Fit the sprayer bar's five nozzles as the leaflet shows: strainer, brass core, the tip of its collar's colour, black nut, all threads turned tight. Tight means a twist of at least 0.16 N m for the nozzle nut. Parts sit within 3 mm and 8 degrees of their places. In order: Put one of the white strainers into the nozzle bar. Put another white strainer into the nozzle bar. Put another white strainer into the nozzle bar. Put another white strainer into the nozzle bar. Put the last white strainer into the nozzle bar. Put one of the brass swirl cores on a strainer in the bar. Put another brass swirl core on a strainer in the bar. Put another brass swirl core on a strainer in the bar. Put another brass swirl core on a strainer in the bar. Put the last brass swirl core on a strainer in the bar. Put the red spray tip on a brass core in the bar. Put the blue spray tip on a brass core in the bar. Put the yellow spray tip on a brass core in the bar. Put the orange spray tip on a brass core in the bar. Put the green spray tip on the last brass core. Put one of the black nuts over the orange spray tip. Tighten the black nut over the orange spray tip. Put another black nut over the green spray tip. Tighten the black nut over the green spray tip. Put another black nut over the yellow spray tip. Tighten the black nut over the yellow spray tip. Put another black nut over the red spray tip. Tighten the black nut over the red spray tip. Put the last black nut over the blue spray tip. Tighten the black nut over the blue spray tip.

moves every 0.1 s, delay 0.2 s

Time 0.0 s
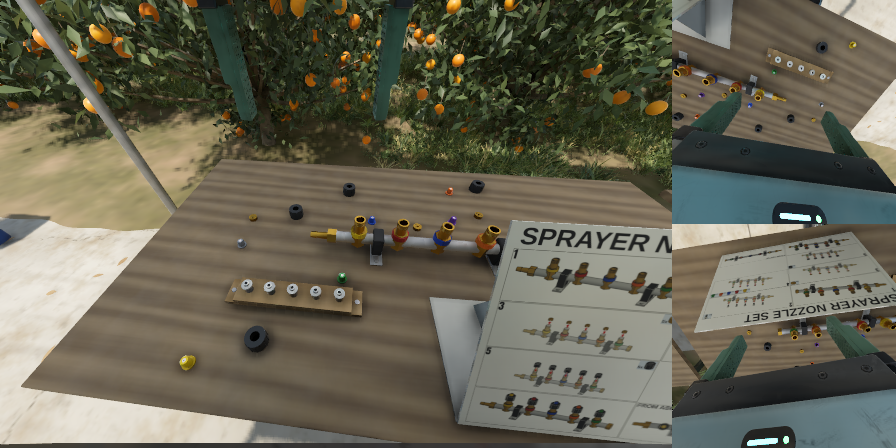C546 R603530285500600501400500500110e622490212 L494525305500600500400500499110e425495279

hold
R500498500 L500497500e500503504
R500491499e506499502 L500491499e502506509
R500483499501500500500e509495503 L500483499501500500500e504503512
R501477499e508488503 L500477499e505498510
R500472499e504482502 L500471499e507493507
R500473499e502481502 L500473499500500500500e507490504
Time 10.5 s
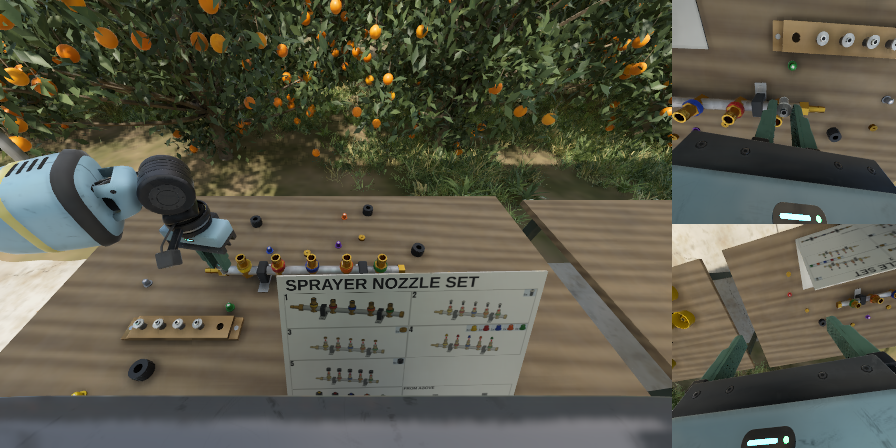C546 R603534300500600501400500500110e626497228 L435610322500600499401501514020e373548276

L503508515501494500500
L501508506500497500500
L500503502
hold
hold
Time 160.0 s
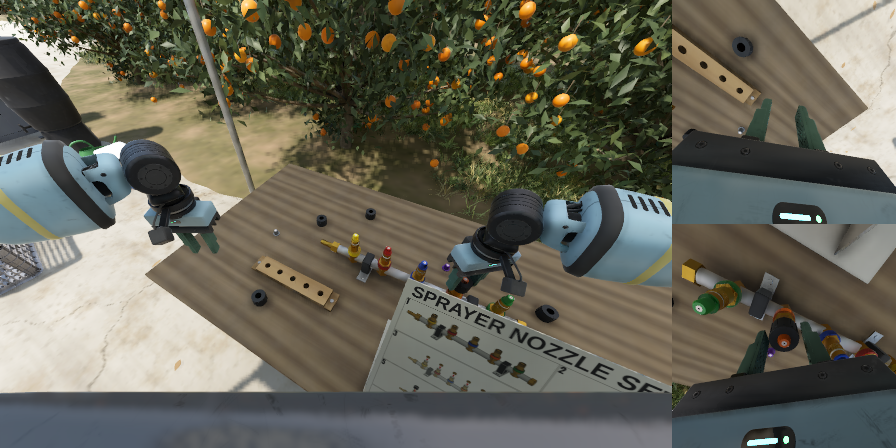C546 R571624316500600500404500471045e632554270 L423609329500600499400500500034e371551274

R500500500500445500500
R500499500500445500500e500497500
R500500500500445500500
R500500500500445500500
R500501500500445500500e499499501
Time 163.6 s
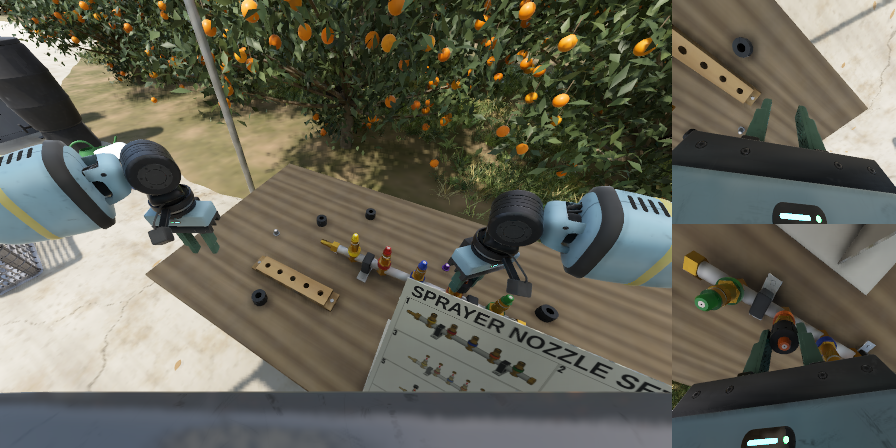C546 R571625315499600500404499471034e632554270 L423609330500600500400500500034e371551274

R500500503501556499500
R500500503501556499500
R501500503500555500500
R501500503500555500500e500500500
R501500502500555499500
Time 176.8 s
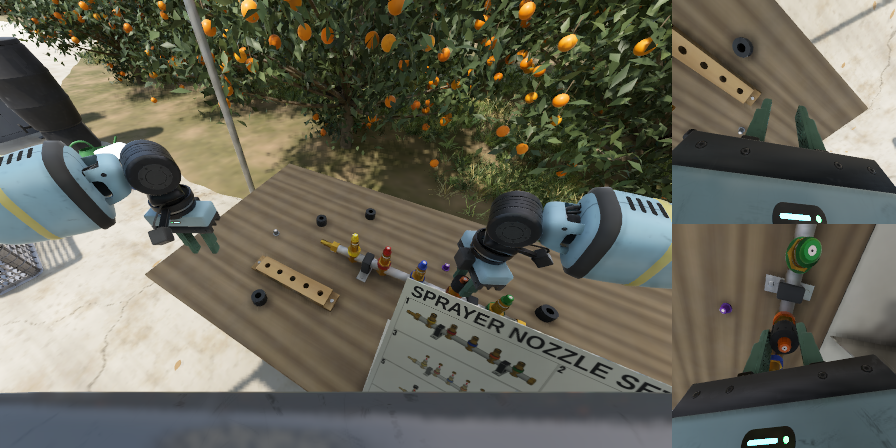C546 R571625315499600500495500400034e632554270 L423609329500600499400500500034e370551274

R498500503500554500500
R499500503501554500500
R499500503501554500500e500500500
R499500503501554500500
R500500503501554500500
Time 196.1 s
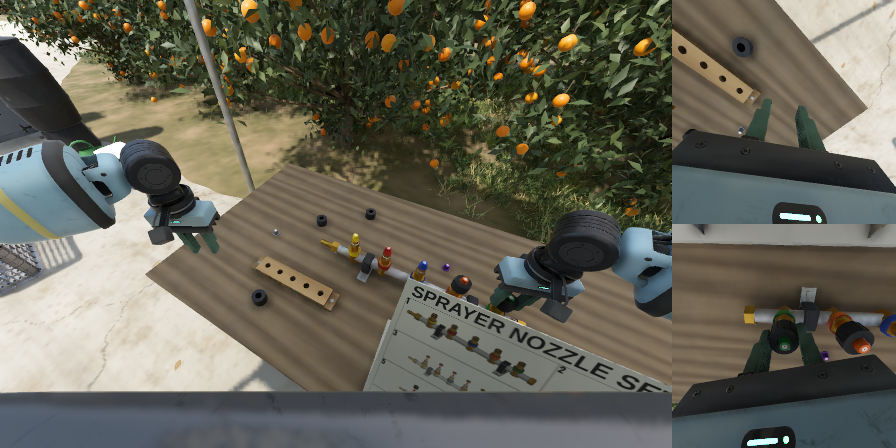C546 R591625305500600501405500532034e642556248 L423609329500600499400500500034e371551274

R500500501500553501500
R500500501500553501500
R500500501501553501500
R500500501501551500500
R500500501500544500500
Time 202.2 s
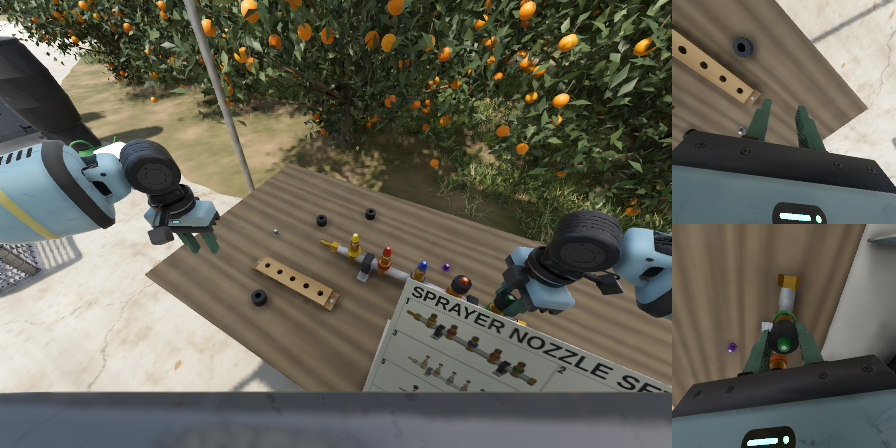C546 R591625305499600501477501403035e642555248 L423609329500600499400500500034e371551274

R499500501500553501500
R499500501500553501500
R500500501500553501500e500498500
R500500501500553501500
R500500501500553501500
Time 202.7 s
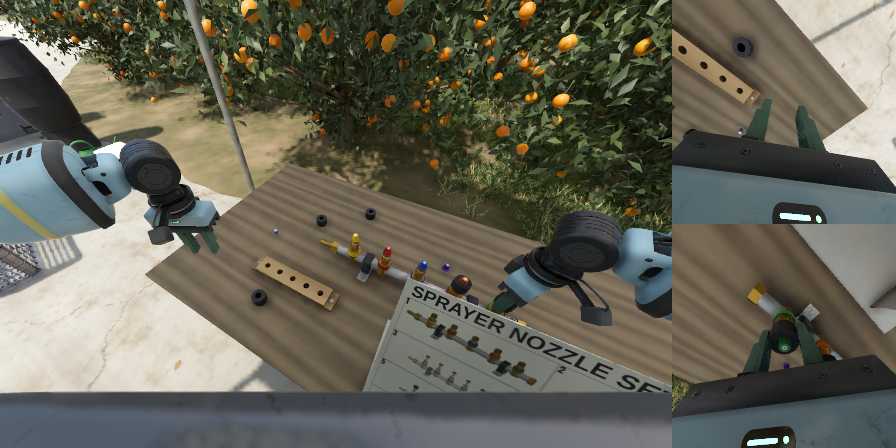C546 R591625305500600501406500465035e642556248 L423609329500600499400500500034e371551274

R500500501500553501500
R500500501500553501500
R500500501500553501500
R500500501500553501500
R500500501500553501500e500498500
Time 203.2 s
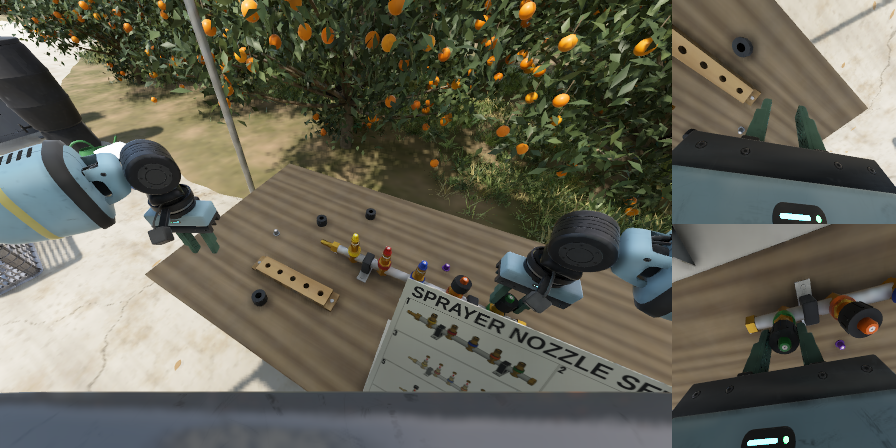C546 R590625305500600501413500550035e642556248 L423609329500600499400500500034e371551274

R500500501500553501500
R501500501501553500500
R501500501501548500500
R501500501500540500500
R501500500500527500500
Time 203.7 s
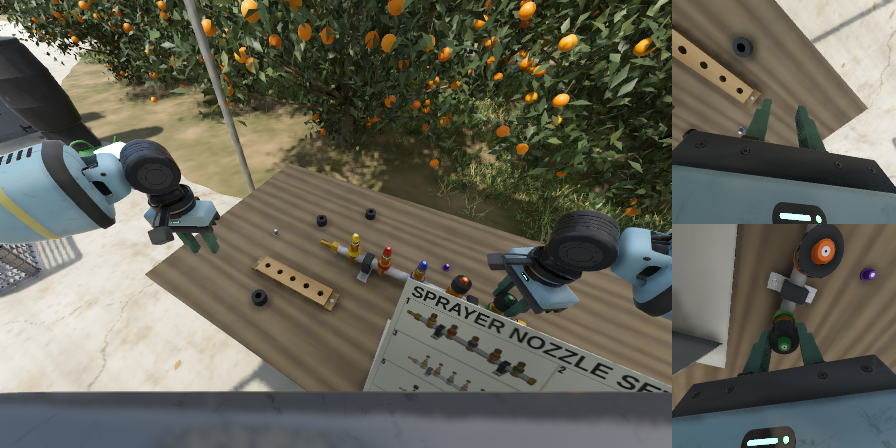C546 R590625305499600501503499600035e642556248 L423609329500600499400500500034e371551274

R501500500500512500500
hold
hold
R501500500500500500511
hold
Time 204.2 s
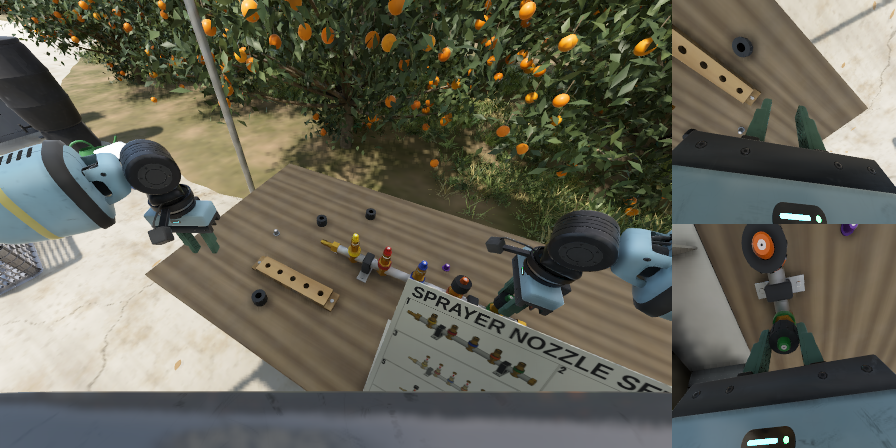C546 R590625305499600501542500591035e642557248 L423609329500600499400500500034e371551274

hold
hold
R499500500500496500500
R499500500500478500500
R500500500501459500500
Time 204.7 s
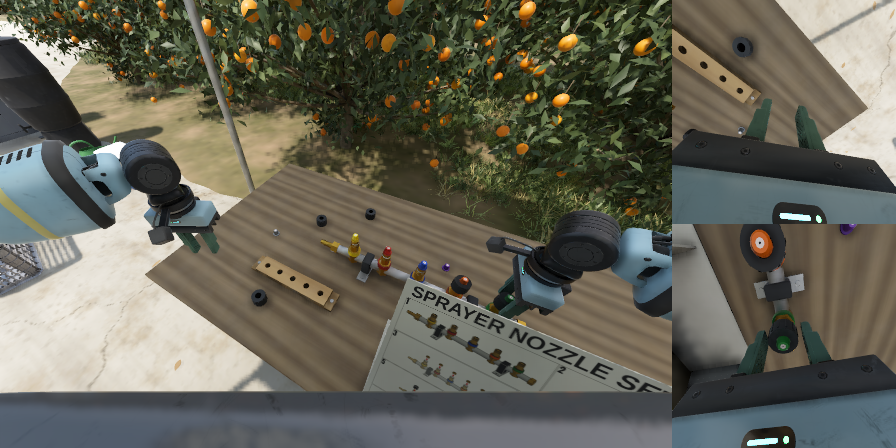C546 R591625305499600501543500590046e642557248 L423609329500600499400500500034e371551274

R500500500501449500500e500496500
R500500500500447500500
R500499500500447500500
R500501500500447500500
R500500500500447500500
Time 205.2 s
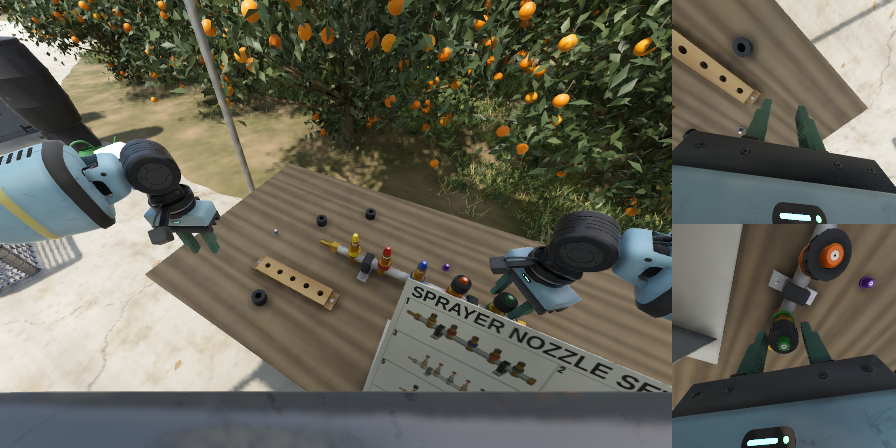C546 R590625305499600502474498597046e642556248 L423609330500600499400500500034e371551274

R500500500500448499500
R500500500500448499500
R500500500500447500500e500497501
R500500500500447500500
R500500500501447500500
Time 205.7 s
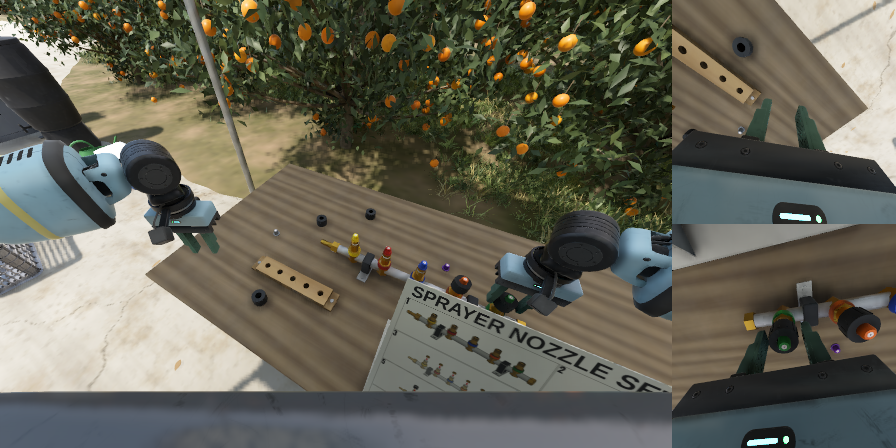C546 R590625305499600501406499533046e642556248 L423609330500600499400500500034e371551274

R500500500500447500500
R500500500500447500500
R500500500500448500500
R500500500500448500500e500497501
R500500500501447500500
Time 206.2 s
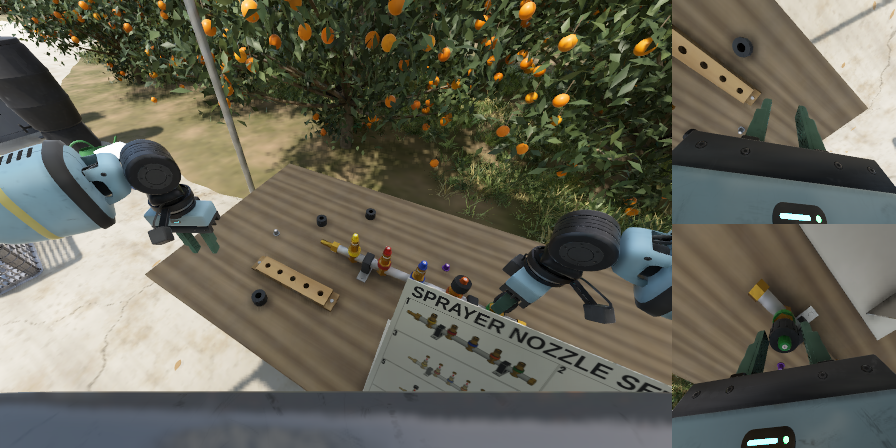C546 R590625305499600501420500440046e642556248 L423609329500600499400500500034e371551274

R500500500501447500500
R500500500500447499500
R500500500500447499500
R500500500500447500500
R500500500500447500500
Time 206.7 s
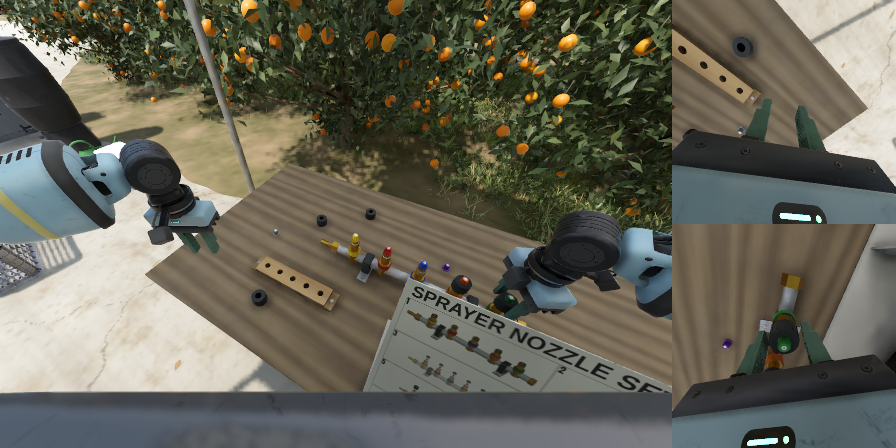C546 R590625305499600501505501400046e642555248 L423609329500600499400500500034e371551274

R500500500501448500500e500496500
R500500500501449500500
R500499500500456500500
R500500500500466500500
R500500500500481500500
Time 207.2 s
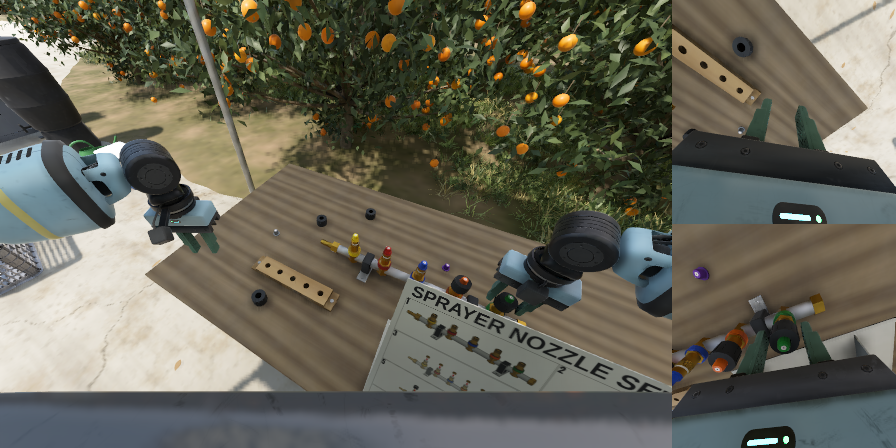C546 R590625305499600501580501440046e642555248 L423609329500600499400500500034e371551274

R500500500500493500500
R500500500
hold
R500500500500500500478
hold
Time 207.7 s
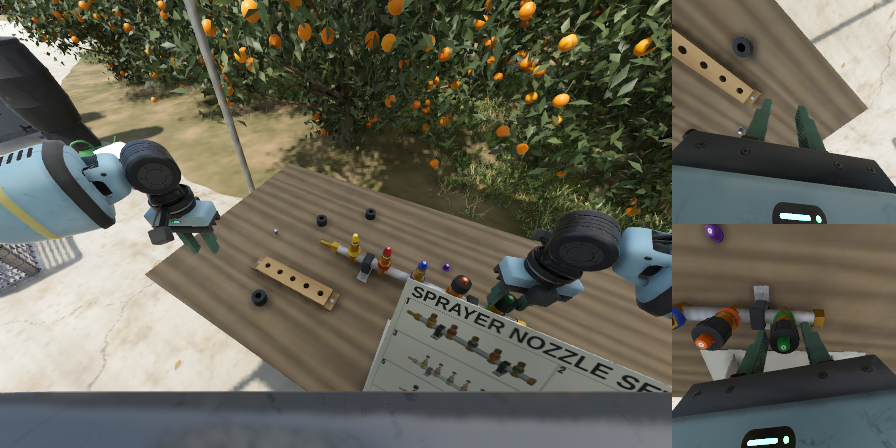C546 R590625305499600501597501478046e642555248 L423609329500600499400500500034e371551274

hold
hold
R500500500500504500500
R500500500500522500500
R500500500500540500500
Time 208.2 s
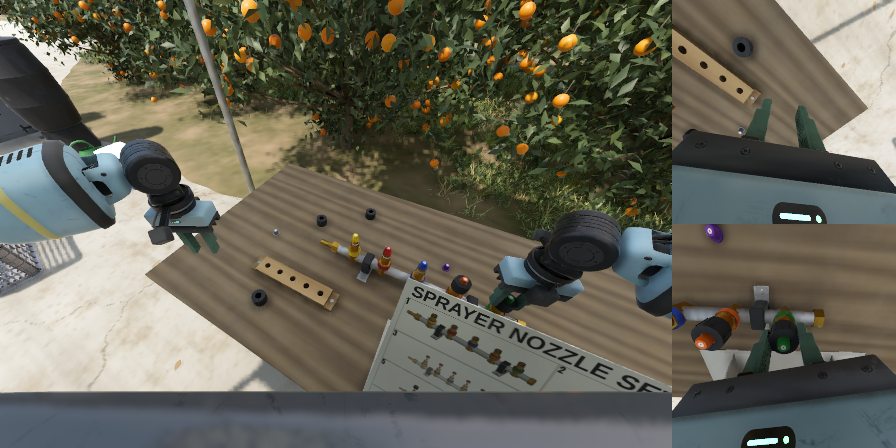C546 R591625305499600501597501478034e642555248 L423609329500600499400500500034e371551274

R500500500500549500500
R500500500500551500500
R499500500500551500500e500498501
R499500500500551501500
R499500500500551501500
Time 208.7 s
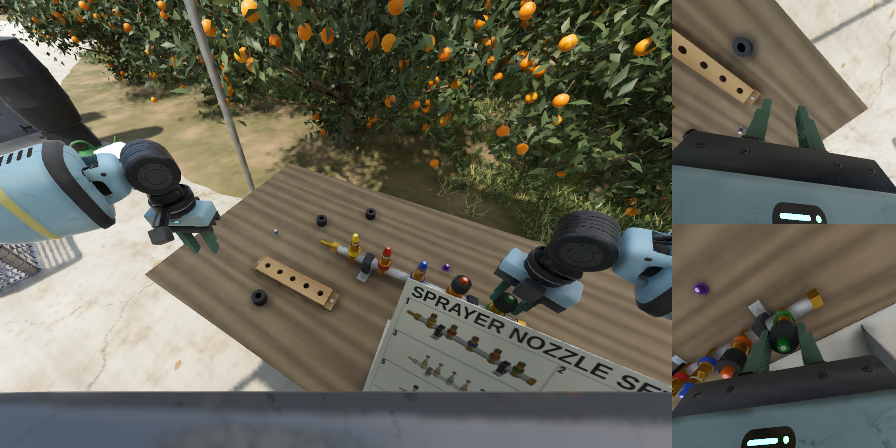C546 R591625305499600501562501421034e642556248 L423609329500600499400500500034e371551274

R499500500500552501500
R499500500500552501500
R499500501500551501500
R499500501500551501500
R499500501500551501500e499498502
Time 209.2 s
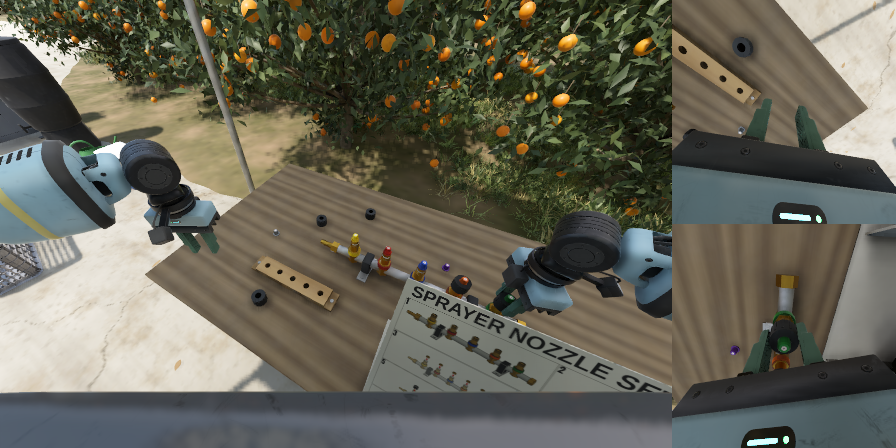C546 R591625305499600501472501404034e642556248 L423609329500600499400500500034e371551274

R499500501500551501500
R499500501500551501500
R500500501500552501500
R500500501500552501500
R500500501500551501500
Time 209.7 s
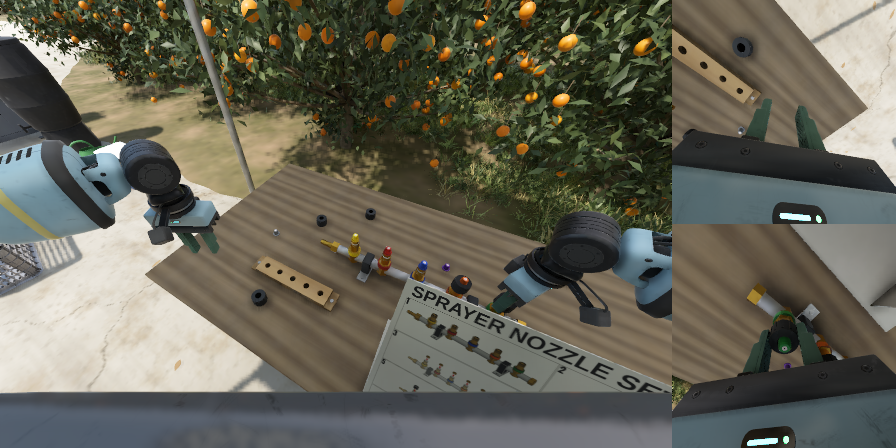C546 R591625305500600501406500467034e642556248 L423609329500600499400500500034e371551274

R500500501500551501500
R500500501500552501500e500498500
R500500501500552501500
R500500501500551501500
R500500501500550501500
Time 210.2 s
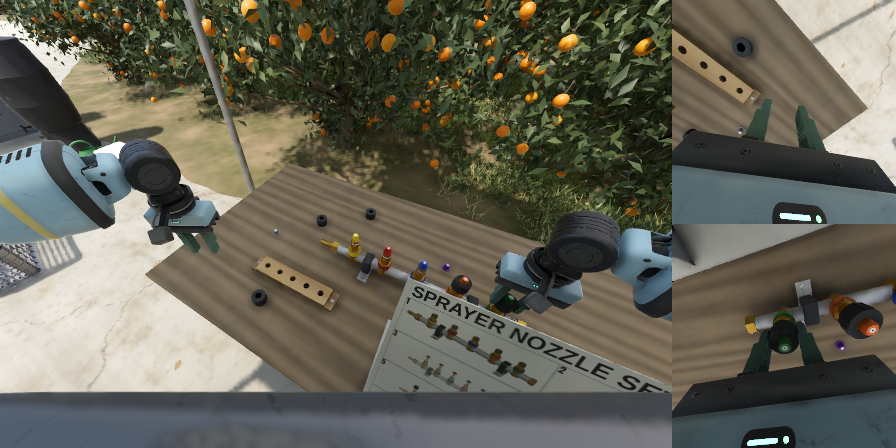C546 R590626304500600501413499549034e642556248 L423609329500600499400500500034e371551274

R501500501500542500500
R501500501501532500500
R501500501501525500500
R501500501500521500500
R500500500500497500500
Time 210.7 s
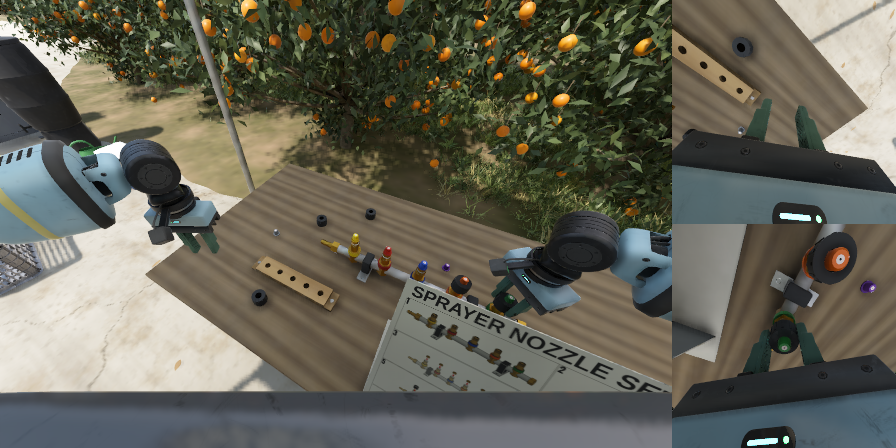C546 R590626305499600501480499598034e642557248 L423609329500600499400500500034e371551274

hold
hold
hold
hold
R499500500500499500516 L507498496500499500516
R499499500500498500500 L515499492500498500500
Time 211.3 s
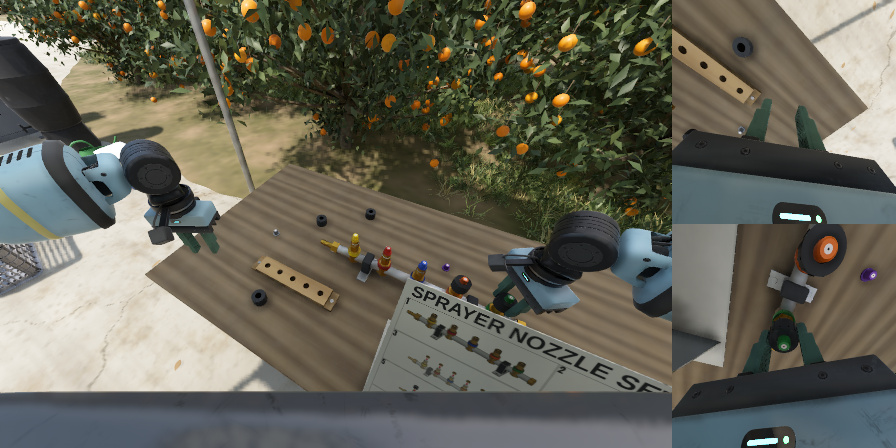C546 R591626305500600501491499600035e642557248 L423609329500600499400500500034e371551274

R500492500500491500500 L524511489500497500500
R500485500500484500500 L529525486500497500500
R500477499500481500500 L533534483500497500500
R500473499500480500500 L533536484500496499500
R502476501500481500500 L530536485500496499500e515515513
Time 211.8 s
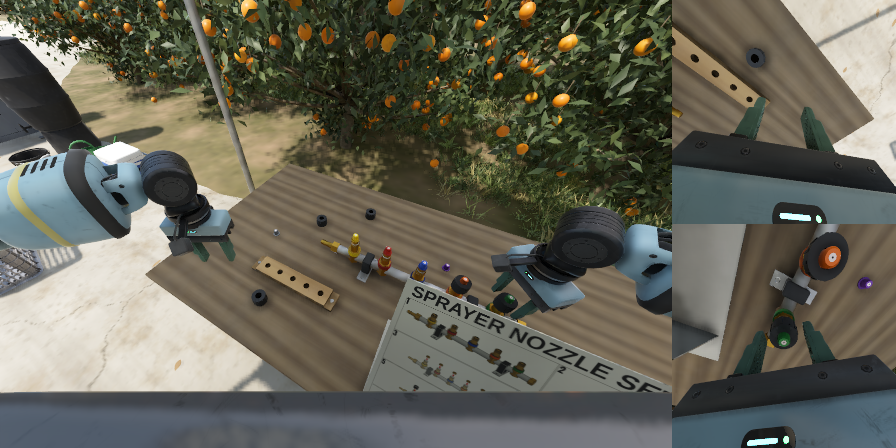C546 R590622305500600501479499598051e642556248 L432614325499600499400499496050e373553277

R505481505500481500500 L525534488500497500500
R512485510500478500500 L517529492500498500500
R518487515500473500500 L510524495500498500500
R521490519500470500500 L504513498
R523493521500469500500
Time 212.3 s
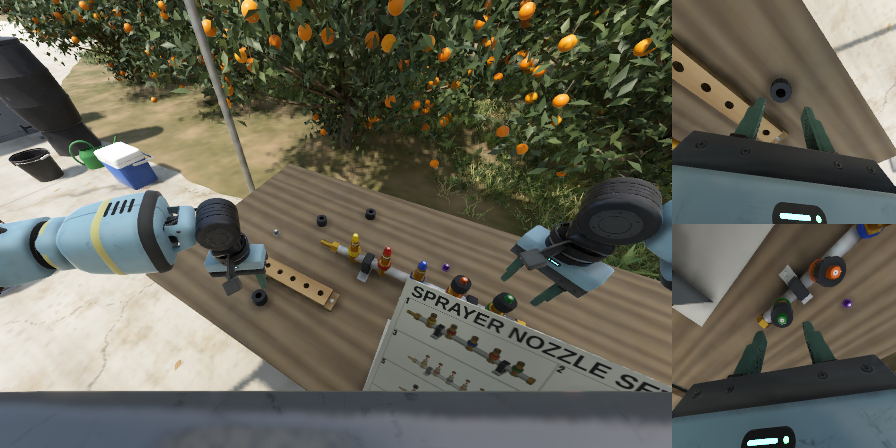C546 R593611307500600501444499583051e642554247 L447633319499600499401499490050e380562283

R523498520500470500500
R521503518500472500500
R514508513500477499500
R507510507501484499500
R503507503500491500500
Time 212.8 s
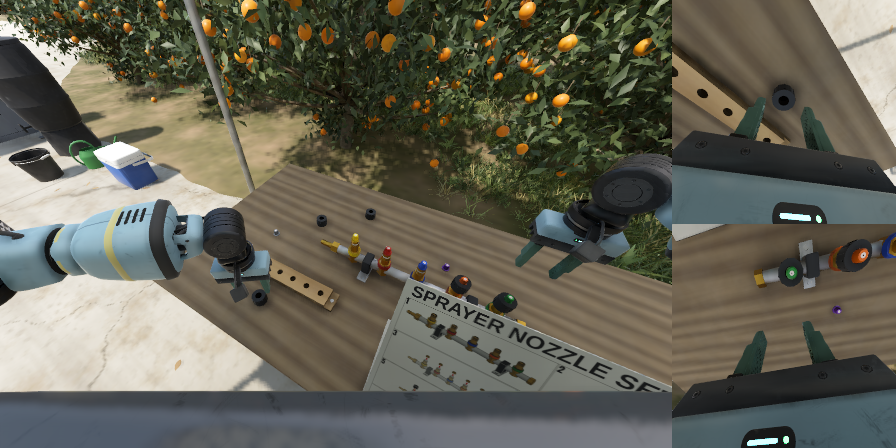C546 R605609317499600501409499542051e642554249 L448636318499600500401499489050e381564284

R502503501500497500500
hold
hold
Re501506500 L500508501e499509502
L500515501
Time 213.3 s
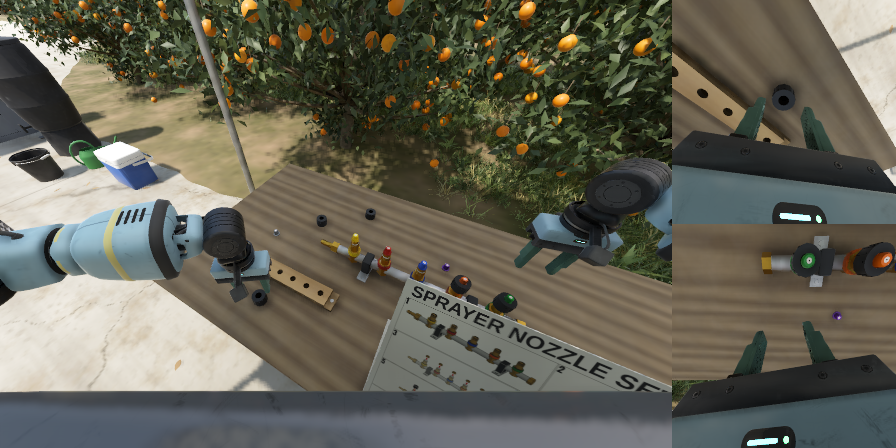C546 R607612319500600501404499527051e642554250 L448636318499600500401499489050e381564284

L500520500
L501515502
L500518499
L501513499
L500509500
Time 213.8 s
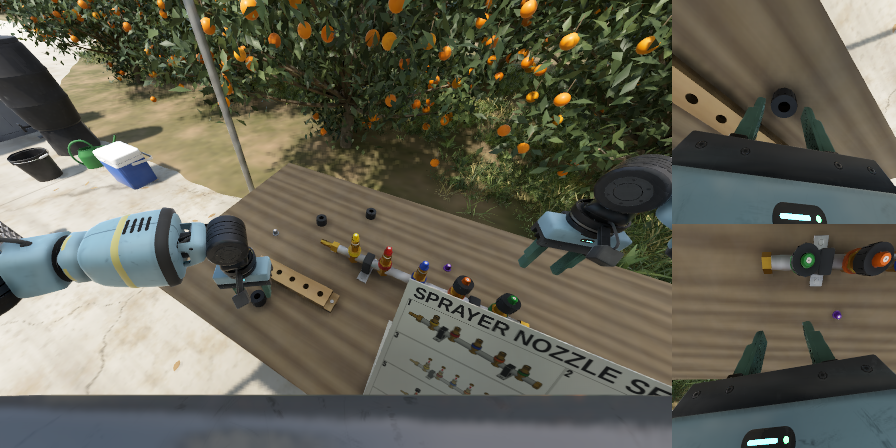C546 R607609318500600501404499528051e642554248 L448641317499600500401499489050e382567283

L500506500
hold
hold
L500501500500500500460
L500501500500500500460
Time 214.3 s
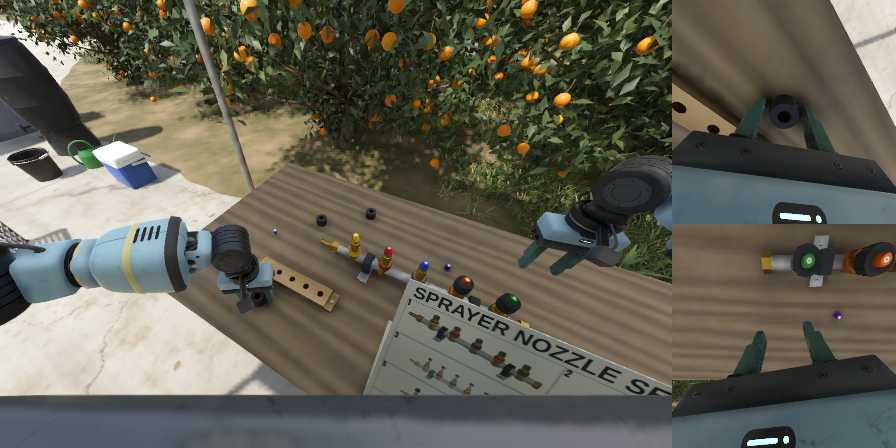C546 R607610318500600501404500528051e642554249 L448646317499600500401499489050e383569283

L500500500500500500460
L500500500500500500490
L500500500500500500490
L500500500500500500490
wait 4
L500493500
L501485501500499500500
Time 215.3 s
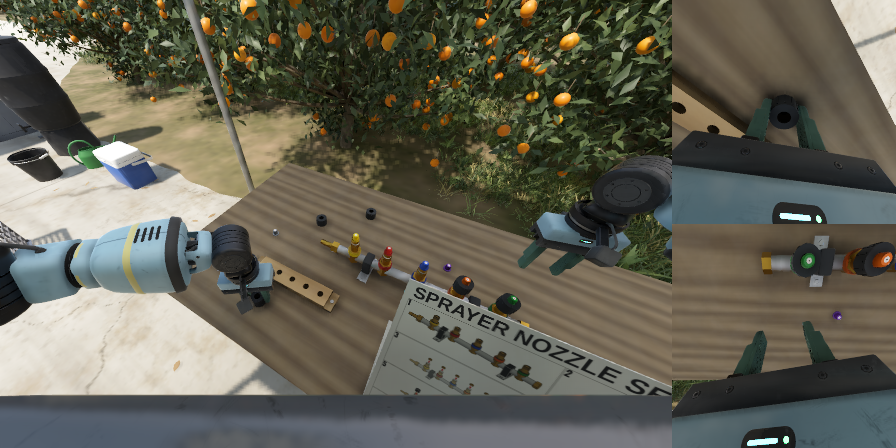C546 R607610318500600501404500528051e642554249 L448646317499600500401499489034e383569283

L508476504500492500500
L516471508500484500500e510487512
R500500500 L529470513500478500500
L538471518500474500500
L543473520500473500500
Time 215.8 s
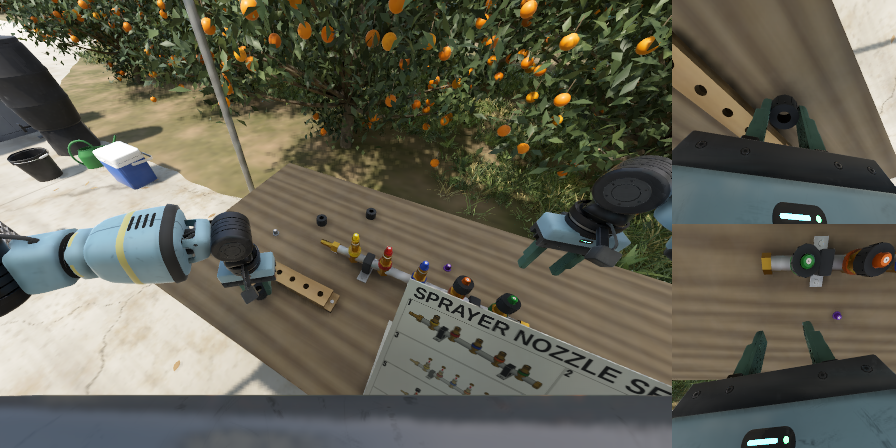C546 R607610318500600501404500528051e642554249 L451637319499600500403499477034e384566285

L544474521500473500500
L545475521500473500500e542491522
L545475520501473500500e543489519
L545475520501474499500e544489516
L545475521500474499500e546489514
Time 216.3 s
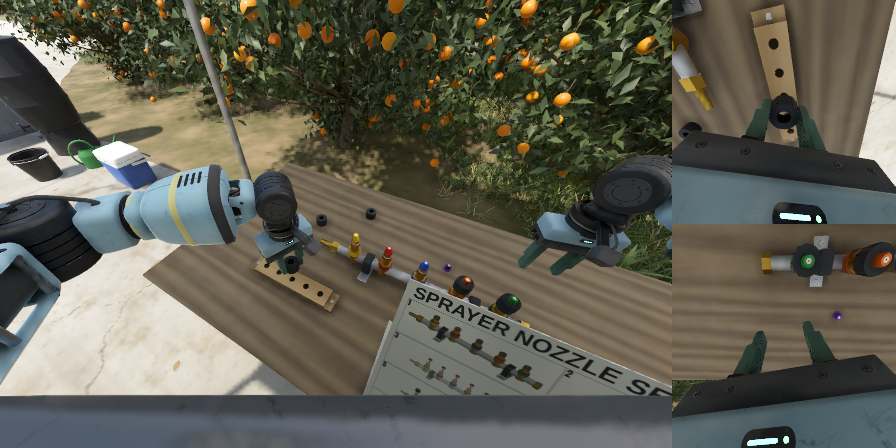C546 R607609318500600501404500528051e642554248 L473622329499600499425499434034e404562298

L545477521500473500500e549489511
L545479521500473500500e551489508
L543484520501475500500
L539491518501478500500
L529502513501483500500
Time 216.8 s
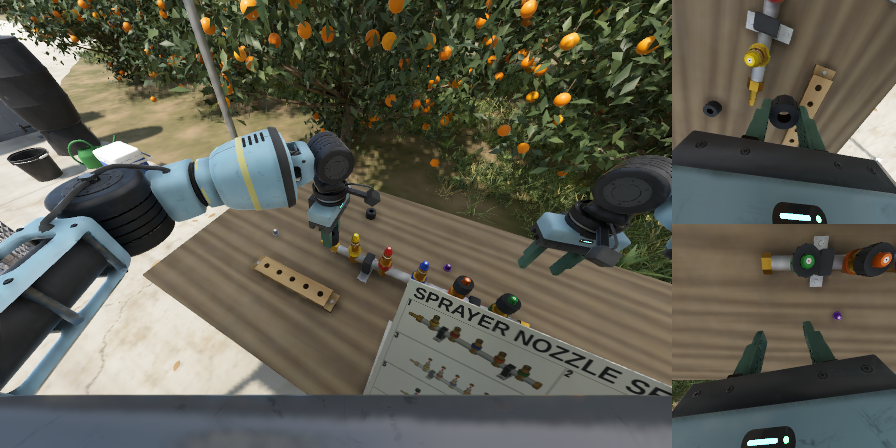C546 R607610318500600501404500528051e642554248 L498609340500600499466499406034e430556305

L518511509501487500500
L507511504501493500500
hold
L499500500500500499500
hold
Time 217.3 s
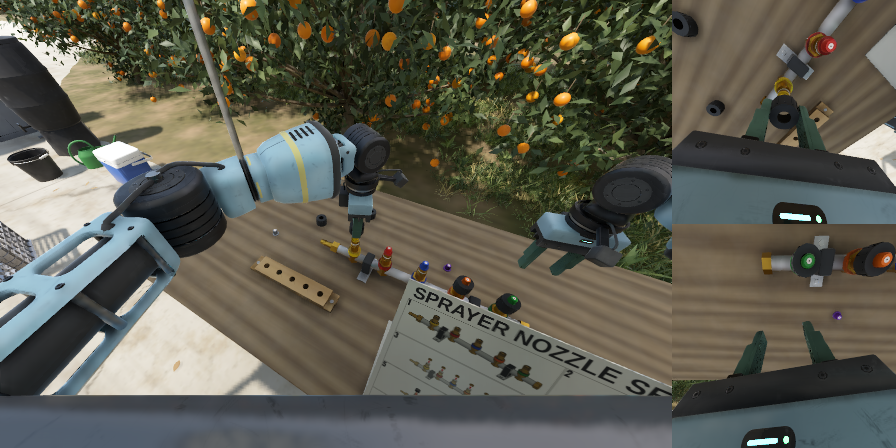C546 R607610318500600501404500528051e642554248 L511610346499600500494500400034e447556304

L500501500
L501506500
L501512501
L501515501
L500516500
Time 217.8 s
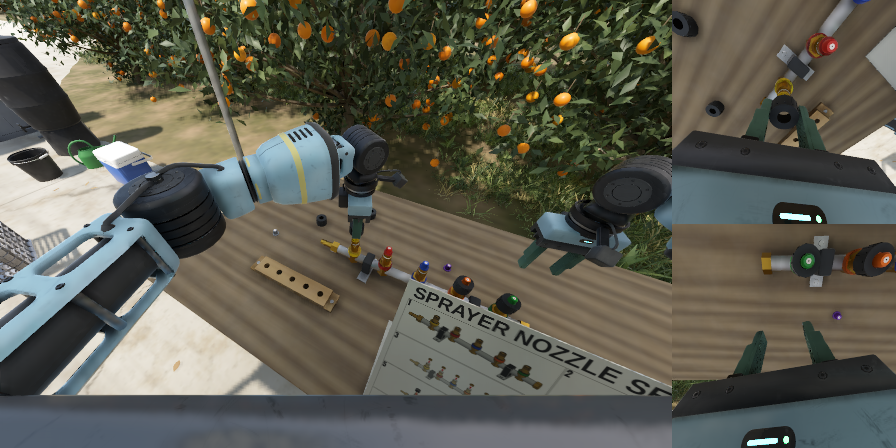C546 R607610318500600501404500528051e642554248 L511611346500600500494500400034e446557304

L500516500
L500514500
L500512500
L500510500
L500505500
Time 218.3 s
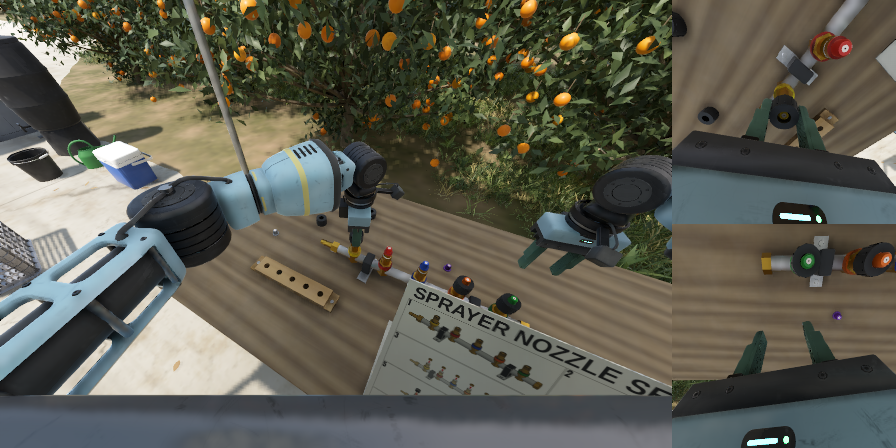C546 R607610318500600501404500528051e642554248 L511619347500600500494500400034e447561304

hold
hold
L500501500500522501500e501496500
L500501500500544501500
L500501500501554500500
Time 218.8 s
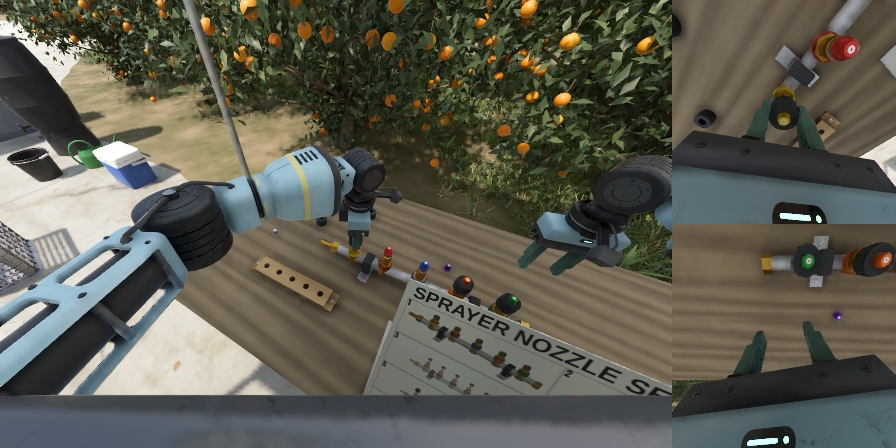C546 R607610318500600501404500528051e642554248 L511621347500600500494500400034e447563304

L500501500501554500500
L500501500500554500500e500497500
L500501500500555500500
L500501501501555500500
L500501501500554500500e500498500
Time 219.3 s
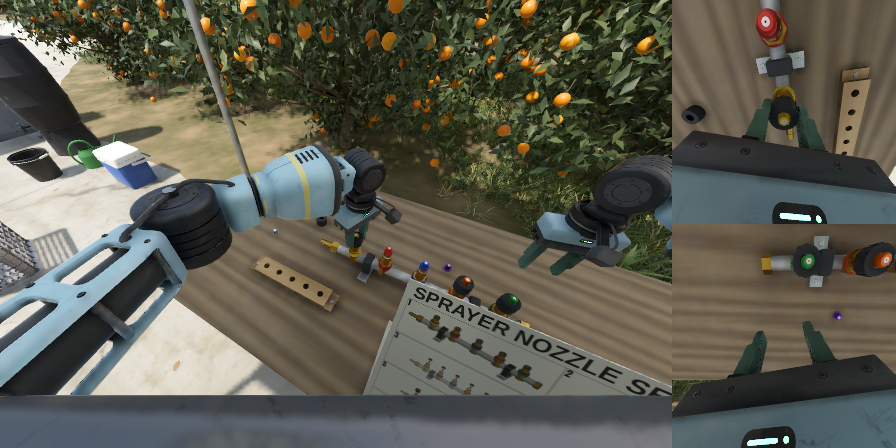C546 R607610318500600501404500528051e642554248 L511621347500600499418500443034e448561304

L500501501500554500500
L501501501501554500500
L501501501500554500500
L501501500500554499500e500498501
L501501500500554499500
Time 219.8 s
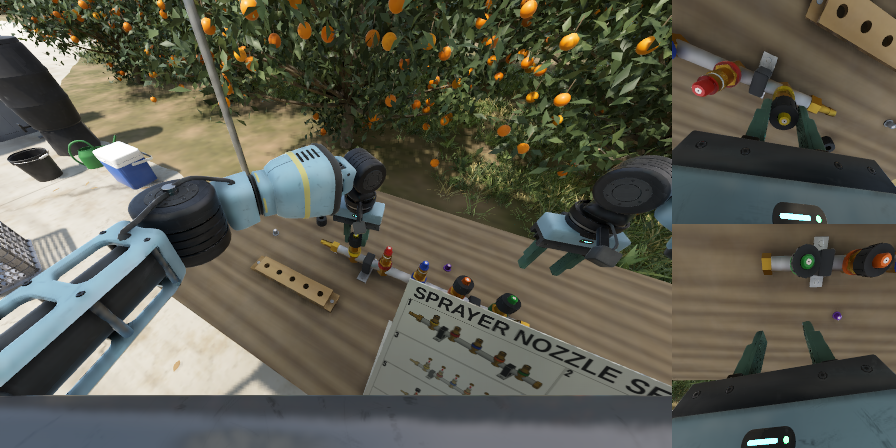C546 R607610318500600501404500528051e642554249 L511621347499600500408500539034e448561304

L501501500500554500500
L501501500500554500500
L501501500500554500500e500498500
L501501500500555500500
L501501500500555500500
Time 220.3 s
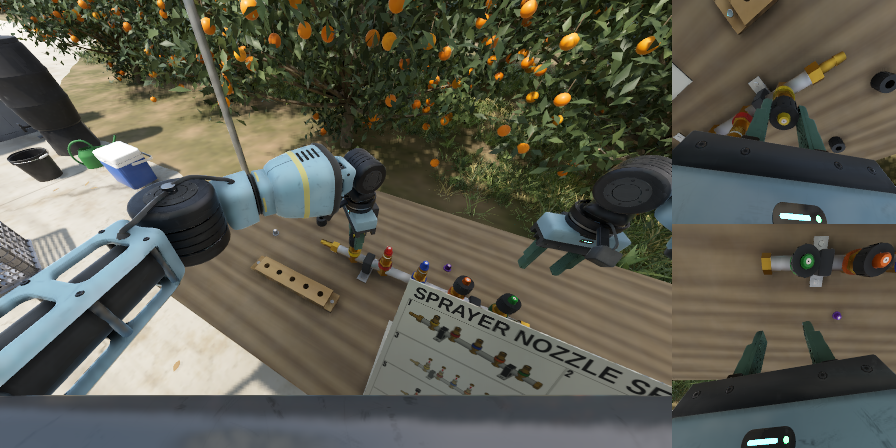C546 R607609318500600501404500528051e642554249 L511621347499600500473500596034e448560304

L501501499500554500500
L501501499500554500500e501498500
L501501499500554500500
L501501499500554500500
L501501499500555500500
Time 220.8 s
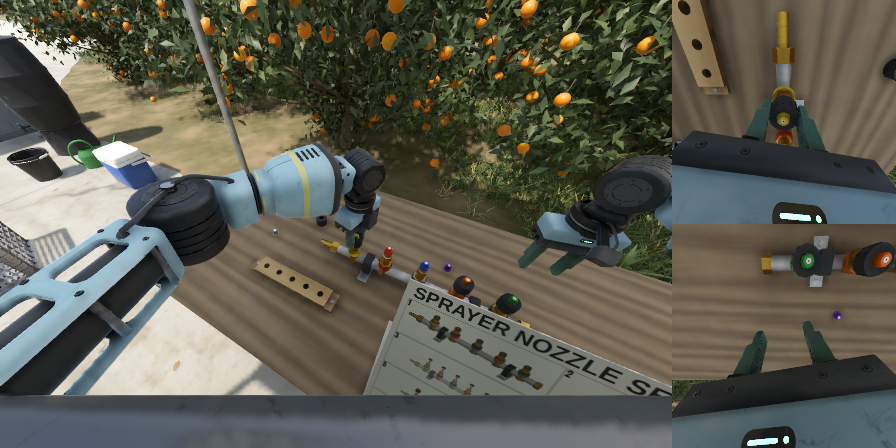C546 R607609318500600501404500528051e642554248 L511621347500600500573500568034e448559304

L501501499500554500500e500498501
L501501499500554500500
L500501499500553500500
L500501499500546500500
L500501499500535500500
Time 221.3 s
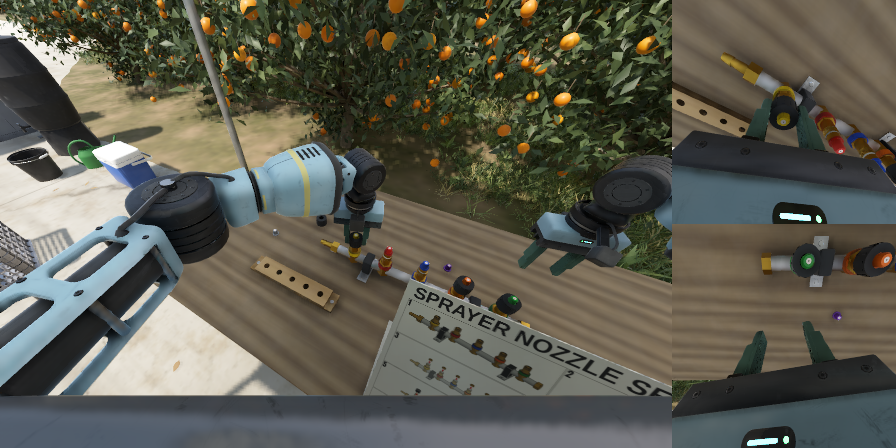C546 R607610318500600501404500528051e642554248 L511621347500600500599500485034e448559304

L500501499500520500500
hold
hold
hold
L500501499500500500511
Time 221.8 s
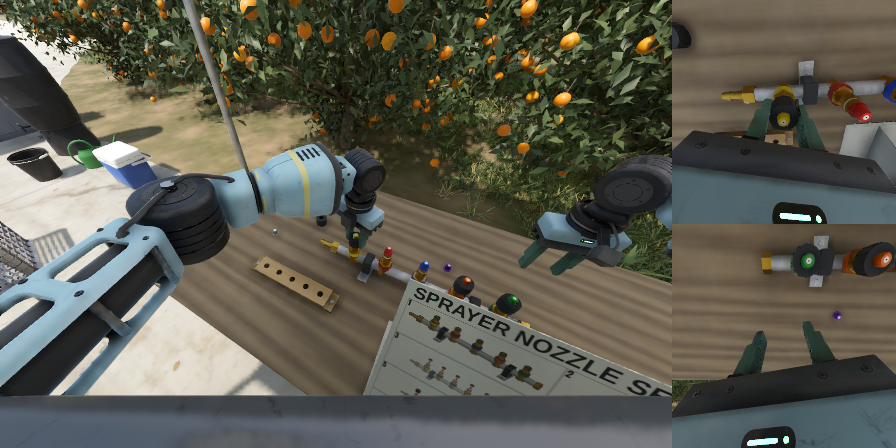C546 R607609318500600501404500528051e642554248 L511621347500600500571500429034e448559304

hold
hold
hold
L500500500500487500500e501496500
L500500500500466500500
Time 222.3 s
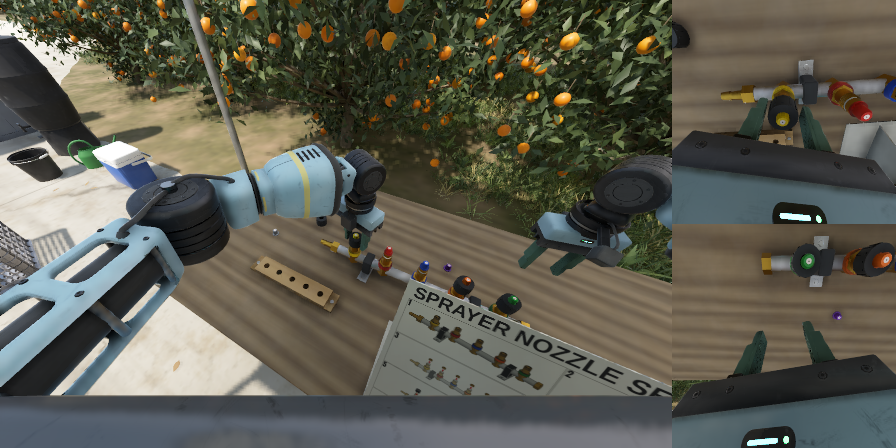C546 R607609318500600501404500528051e642554248 L511622346500600500571500429045e448560304

L500500500500451500500
L500501500500446500500
L500500500500445500500e500499500
L500500500500445500500
L500499500500446500500
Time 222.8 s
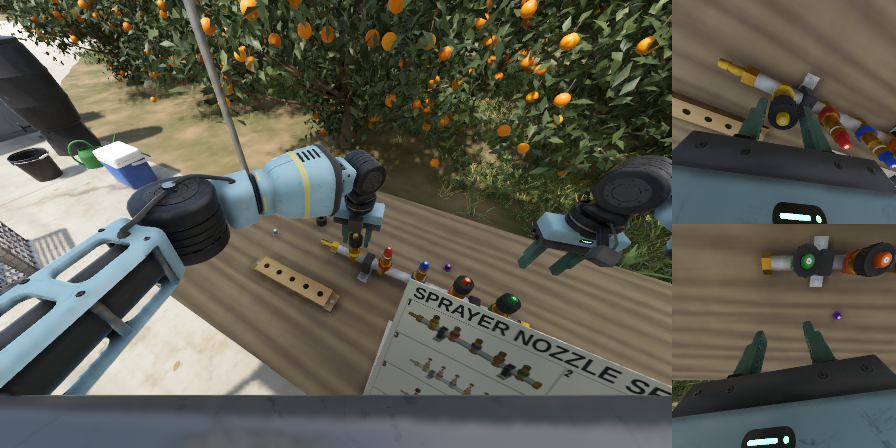C546 R607610318500600501404500528051e642554249 L511622347500600500599500484045e448560304

L500500500499446500500e500500500
L500500501500445500500
L500500500500445500500
L500500499500446500500e499500500
L500500500500446500500
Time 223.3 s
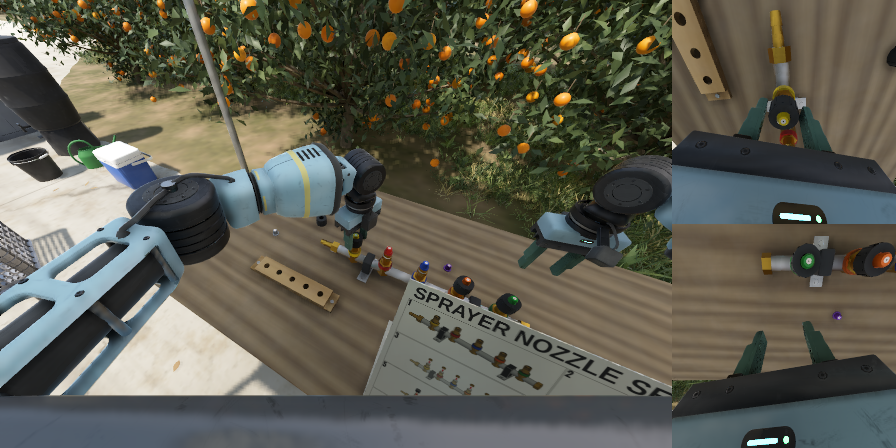C546 R607609318500600501404500528051e642554248 L511622347500600500573500568045e448559304

L500500501500445500500
L500501500500445500500e500501500
L500500500500445500500
L500499500500445500500
L500500500500446500500e500500499
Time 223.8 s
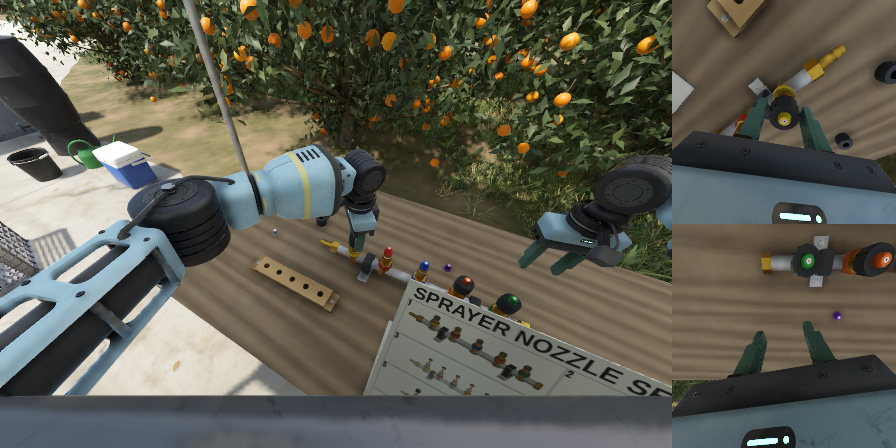C546 R607609318500600501404500528051e642554248 L511622346500600500471500596045e448560304

L500501500500446500500
L500500500500445500500
L500501499499445500500e499501500
L500500500500446500500
L500500500500446500500
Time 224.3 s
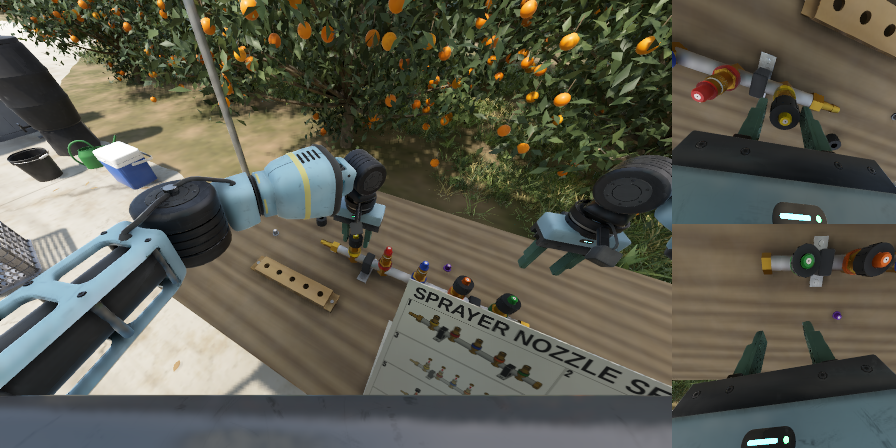C546 R607610318500600501404500528051e642554248 L511622347499600500404500527045e448561304

L500499500500450499500
L500500500500458500500e499499499
L500500500500472500500
L500500500500487500500
hold
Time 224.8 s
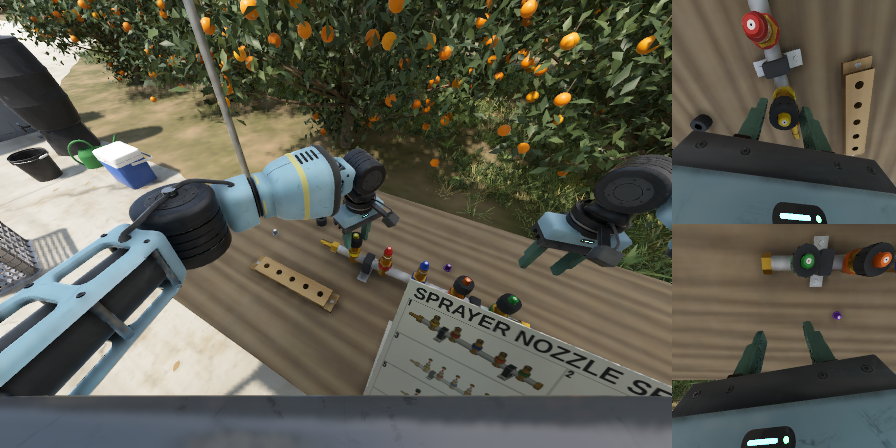C546 R607609318500600501404500528051e642554248 L511622346500600500421500439045e448561304

hold
hold
L500500500500501500479
hold
hold
